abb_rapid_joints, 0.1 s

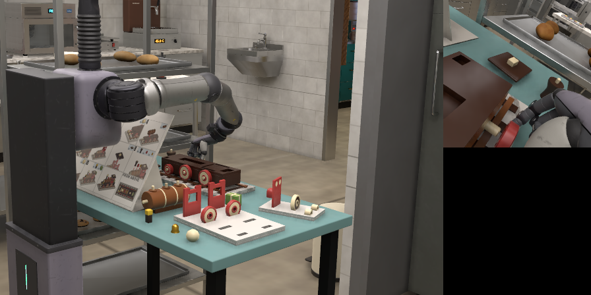R joints 98 2 39 53 0 -65 -76, 491 68 44, -39 -2 -92, -7 100 0, 18, tips 13 18 104, 13 60 105, 5 38 53, -8 36 47. Torso joints 830. Base. Camera -942 -1682 615, 65 73 -22, 75 -66 2
MoveAbsJ [97.8,2.2,39.3,52.7,0.3,-65.1,-75.9], vmax, fine, tool0;
g_MoveTo 18.5;
Set_thumb [12.8,17.9,104.2];
Set_index [12.6,60.2,105.2];
Set_middle [5.3,37.7,52.9];
Set_ring [-8.2,35.5,46.8];
Set_torso [830.1];
Set_base [0.0,0.0,0.0];

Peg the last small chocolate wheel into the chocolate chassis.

MoveAbsJ [98.6,2.9,39.3,55.0,0.3,-63.9,-75.8], vmax, fine, tool0;
g_MoveTo 3.0;
Set_thumb [12.8,28.9,102.3];
Set_index [13.9,49.3,103.0];
Set_middle [5.3,37.8,52.8];
Set_ring [-8.2,36.5,46.8];
Set_base [-0.1,-0.1,0.0];
